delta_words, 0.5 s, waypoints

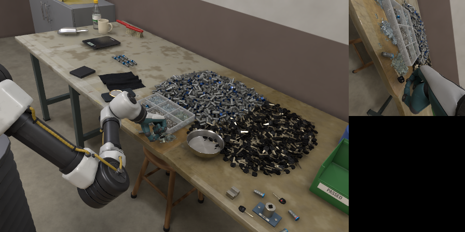R 6 673 806, 42 87 -27, 50 3 87, 0, tips 18 41 105, 19 52 107, 6 44 65, -10 41 59, -22 40 53. Camera 715, 6 56 82, 99 -10 0

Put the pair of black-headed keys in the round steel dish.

R right 74 up 84 away 22 tipaway 8 cw 9 tipright 3t500502499i500499500m500500503r500501501l500500501
